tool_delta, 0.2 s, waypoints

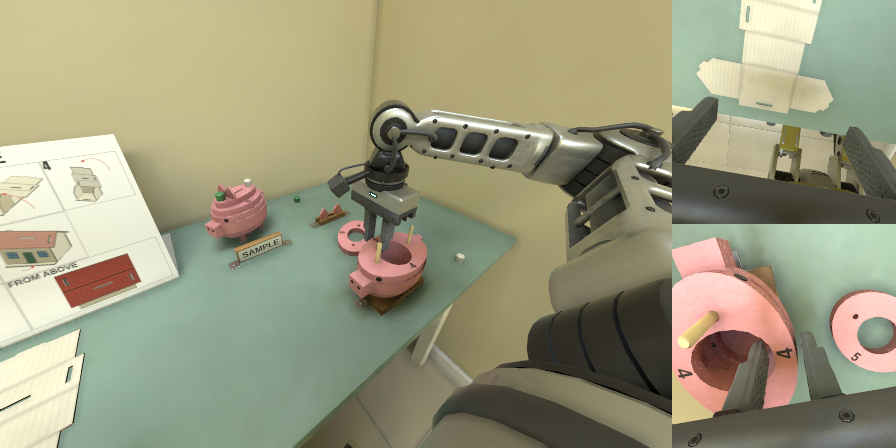R 79 277 342, 0 100 0, -60 0 80, 29. L -334 126 21, 0 100 0, 82 0 57, 110. Base. Head -35 35. Camera 369, 0 57 82, 100 0 0

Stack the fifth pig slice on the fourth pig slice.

R495505480500500495500 L500500500 B500500500 E501500
